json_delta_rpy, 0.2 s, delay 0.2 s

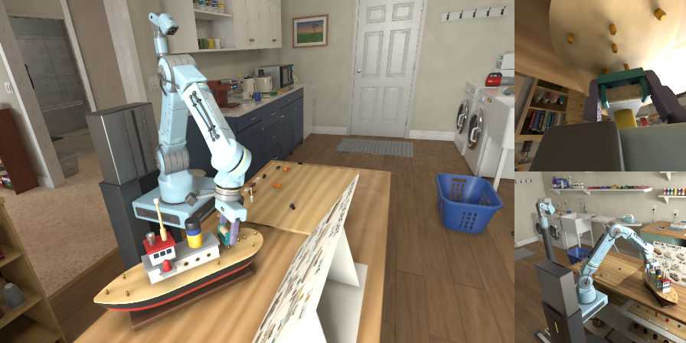R 469 -300 961, -11 -22 -97, 82 -57 4, 51. Base. Camera 840 -836 1390, -40 83 -39, 91 41 -6

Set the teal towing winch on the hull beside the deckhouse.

{"arm": {"position": {"x": -1.2, "y": 0.2, "z": -4.6}, "rotation": {"roll": 0.1, "pitch": 0.5, "yaw": 0.0}, "grip": 0.58}}
